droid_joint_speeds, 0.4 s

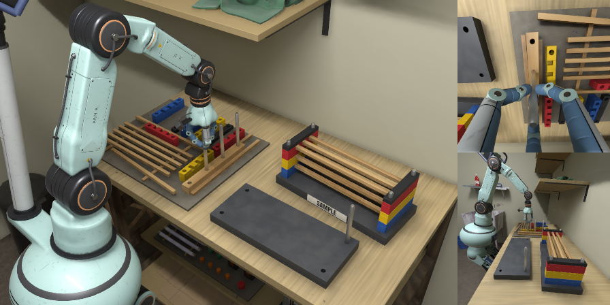R joints 1 7 117 0 46 -61, 386 -5 143, 0 0 -100, 50 86 0, 8, tips 0 -12 145, 10 6 145, -10 6 145. Torso joints 220. Base. Camera -426 -884 1033, 57 55 -61, 67 -74 -4

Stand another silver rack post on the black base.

[0.00, -0.06, -0.04, 0.00, 0.09, 0.00, 1.00, 0.000, 0.000, 0.000, 0.000, 0.000, 0.000, 0.000, 0.000, 0.000, 0.000, 0.000, 0.000, 0.000]
